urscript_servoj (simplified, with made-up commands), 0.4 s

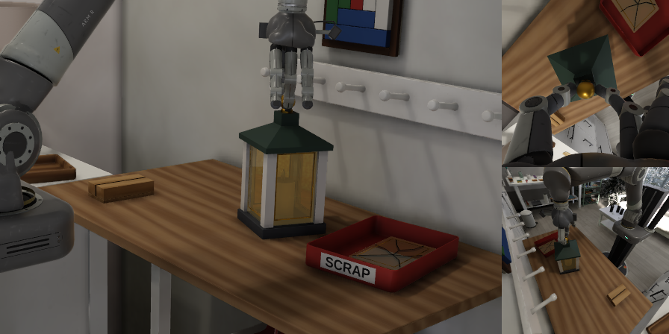R joints -6 34 -11 64 -24 99 97, 700 1 280, 0 0 -100, -65 -76 0, 31, tips 0 -28 176, 30 124 157, 0 27 179, -30 122 159. Torso joints 753. Camera -472 -1190 561, 65 72 -25, 75 -66 4
servoj([-0.1090, 0.5859, -0.1845, 1.1241, -0.4270, 1.7300, 1.6851])
rq_move(203)
set_thumb([0.000, -0.028, 0.176])
set_index([0.030, 0.124, 0.157])
set_middle([0.000, 0.027, 0.179])
set_ring([-0.030, 0.122, 0.159])
set_torso([0.753])

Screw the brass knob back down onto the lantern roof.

servoj([-0.1622, 0.5934, -0.2740, 1.1251, -0.3779, 1.7330, 2.0692])
rq_move(234)
set_thumb([0.000, -0.012, 0.170])
set_index([0.030, 0.114, 0.165])
set_middle([0.000, 0.001, 0.169])
set_ring([-0.030, 0.112, 0.167])
